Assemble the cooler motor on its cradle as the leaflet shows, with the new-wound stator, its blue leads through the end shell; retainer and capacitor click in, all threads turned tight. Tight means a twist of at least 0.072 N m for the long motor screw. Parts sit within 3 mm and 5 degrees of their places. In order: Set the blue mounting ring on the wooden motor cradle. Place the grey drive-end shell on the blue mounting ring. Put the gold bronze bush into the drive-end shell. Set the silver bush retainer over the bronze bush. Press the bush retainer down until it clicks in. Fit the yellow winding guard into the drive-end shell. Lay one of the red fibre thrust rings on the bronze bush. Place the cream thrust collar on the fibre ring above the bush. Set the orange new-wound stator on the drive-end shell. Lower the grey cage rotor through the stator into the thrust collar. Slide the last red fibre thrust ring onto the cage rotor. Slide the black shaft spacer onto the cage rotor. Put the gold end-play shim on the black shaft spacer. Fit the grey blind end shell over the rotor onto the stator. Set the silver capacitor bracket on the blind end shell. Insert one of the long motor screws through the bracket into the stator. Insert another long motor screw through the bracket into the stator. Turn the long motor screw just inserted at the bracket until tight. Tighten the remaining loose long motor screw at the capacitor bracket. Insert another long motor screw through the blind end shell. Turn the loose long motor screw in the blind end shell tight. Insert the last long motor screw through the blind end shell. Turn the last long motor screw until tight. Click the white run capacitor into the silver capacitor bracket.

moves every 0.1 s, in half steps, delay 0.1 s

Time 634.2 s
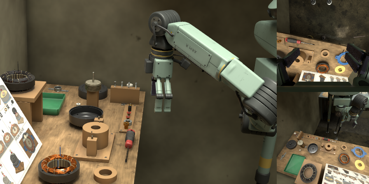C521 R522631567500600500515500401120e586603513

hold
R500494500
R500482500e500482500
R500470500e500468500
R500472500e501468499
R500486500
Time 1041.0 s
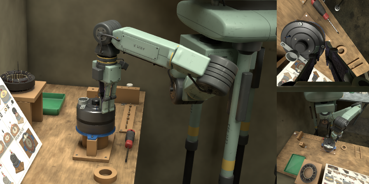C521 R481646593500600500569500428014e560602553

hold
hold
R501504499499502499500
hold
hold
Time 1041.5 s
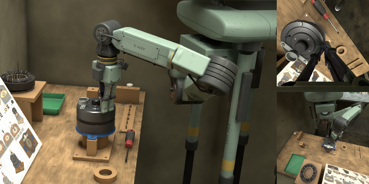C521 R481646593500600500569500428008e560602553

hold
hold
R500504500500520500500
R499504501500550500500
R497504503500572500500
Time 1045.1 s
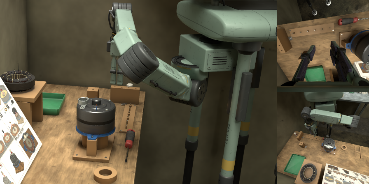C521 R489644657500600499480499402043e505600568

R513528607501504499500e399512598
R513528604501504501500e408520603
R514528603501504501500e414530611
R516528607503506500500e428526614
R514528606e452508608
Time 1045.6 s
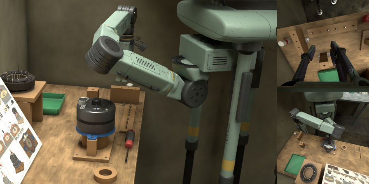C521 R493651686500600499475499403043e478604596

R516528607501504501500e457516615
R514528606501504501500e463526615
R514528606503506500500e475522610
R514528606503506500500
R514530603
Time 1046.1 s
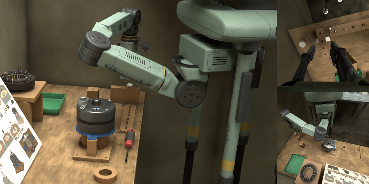C521 R498659714501600499471499404043e468608627

R513534596501504501500
R509538573
R505536542
R499522518
R499508507503502500500
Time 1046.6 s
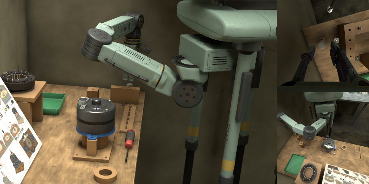C521 R500668733500600499469499405043e468611649

hold
hold
R499516499
R499532499
R499540499
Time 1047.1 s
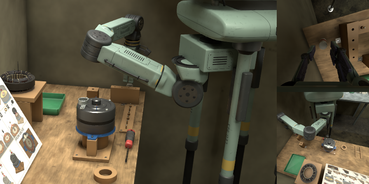C521 R500670733500600500468500405043e468612649

R499540501
R500536500
R500524500
R500512500
R500504500
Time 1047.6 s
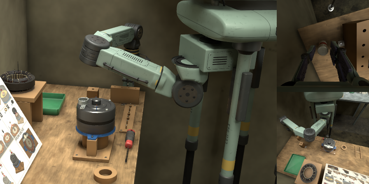C521 R500679733500600500468500405043e466617649

hold
hold
R500500500500500500460
R500500500500500500460
R500500500500500500460
R500500500500500500464
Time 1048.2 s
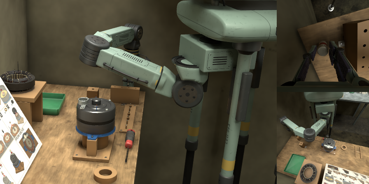C521 R500679733500600500468500405032e466617649

hold
hold
hold
hold
hold
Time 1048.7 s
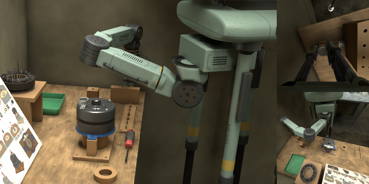C521 R500679733500600500468500405025e466617649

hold
R498472496500498500500
R497442492500496500500
R495414482500492500500
R492404471500488500500
R485412448500478500500
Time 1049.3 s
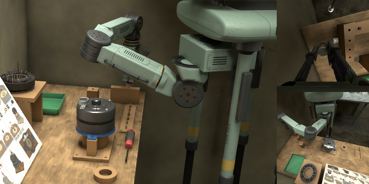C521 R499666730500600500472500404025e467612647

R477430427500470500500
R472450409499464499500e502492409
R470464399499458499500e497514402
R467472397499458499500e506512399
R467474397497458500500
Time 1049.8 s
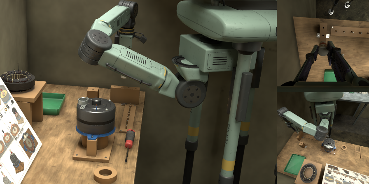C521 R492650708500600502504502400025e469607625

R469474395497456500500
R469474398499456499500
R467472394499456499500
R467472394499456499500e562486397
R469472395497456500500e568486402
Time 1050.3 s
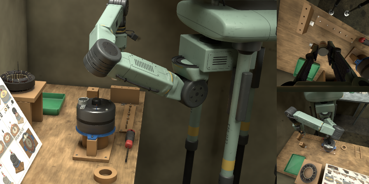C521 R484642681500600501542501409025e477607596

R469472395497456500500e567494412
R469474395499458499500
R466472392499456499500
R467472394499456499500
R467472397499456499500e571500443
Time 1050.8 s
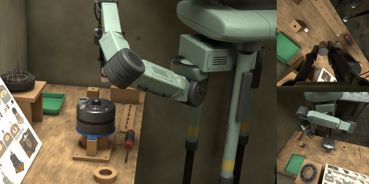C521 R475635652500600501575501433025e495606572

R466478395497456500500e578492447
R467482394499456501500e579490456
R467488394499456501500e588478464
R466494392500456500500e581482471
R470498399500458500500e558496478
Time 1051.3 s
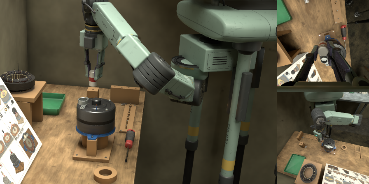C521 R467630624500600501595500469025e516604559

R472504409497462500500
R479514434497474500500
R489522465499486501500
R494518486499494501500
R498508496
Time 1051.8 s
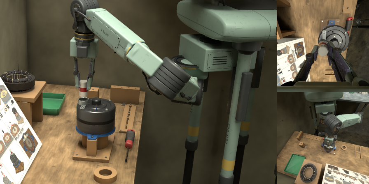C521 R462633606500600501600500494025e527606554

hold
hold
R501504501
R501508501
R500510500
R500508500
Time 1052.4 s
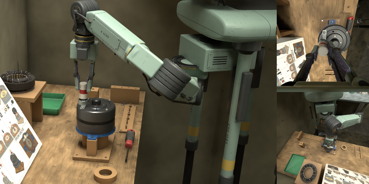C521 R462634606500600500600500494025e527607554

R500506500
hold
hold
hold
R499506499
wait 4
R500504497
R501504499
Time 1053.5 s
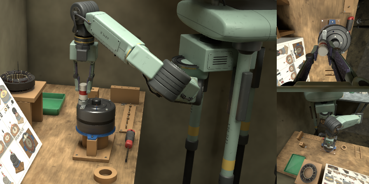C521 R462635606500600501600500494025e527607553

hold
hold
R501500501
hold
hold
R500506500
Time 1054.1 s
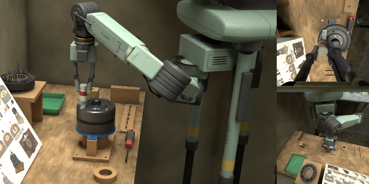C521 R462635606499600500600501494025e528608553

R500512500
R500514500
R500512500
hold
hold
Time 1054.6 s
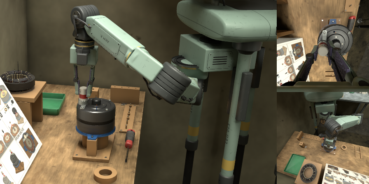C521 R462638606500600500600500494025e528609553

R500508500
R500512500
R500518500
R500522500
R500526500
R500530500
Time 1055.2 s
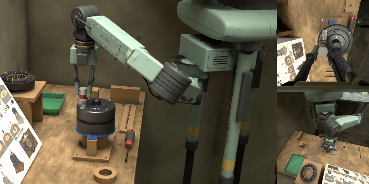C521 R462638606499600500600501494025e528609552

hold
R503530500
hold
hold
R503524500
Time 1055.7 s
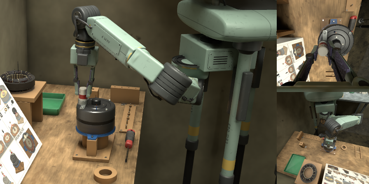C521 R461638606498600500600502494025e528609552

R503520500
R501514501
R501508501
R501502501
R503496500
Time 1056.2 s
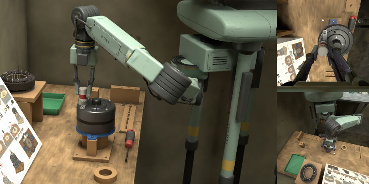C521 R462638606499600500600501494025e528609552

hold
hold
R501496501500500497510
hold
hold
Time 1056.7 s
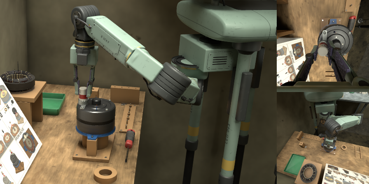C521 R462638606499600500600501494029e528609553

hold
hold
hold
R500476500500500500534
R501450499
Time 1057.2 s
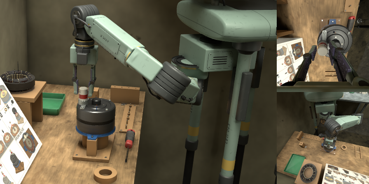C521 R462637606500600500600500494036e527609553

R509438502
R519444506
R543456515
R570470524
R586480527
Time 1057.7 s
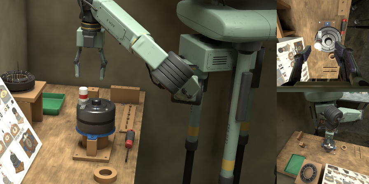C521 R469623608500600500600500494070e529602555

R586482527e552488496
R572486522e545488498
R557488517
R532494510
hold
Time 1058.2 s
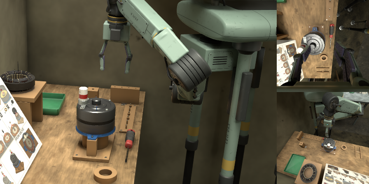C521 R488619614499600500600501494070e541599554

hold
hold
hold
hold
hold
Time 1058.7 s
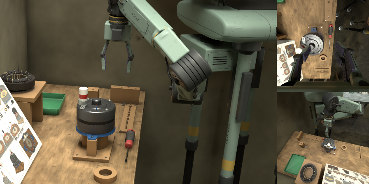C521 R488619614500600500600500494070e541599554

hold
hold
hold
hold
hold
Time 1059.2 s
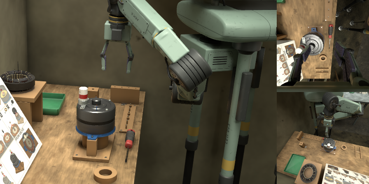C521 R488619614500600500600500494070e541599554

done
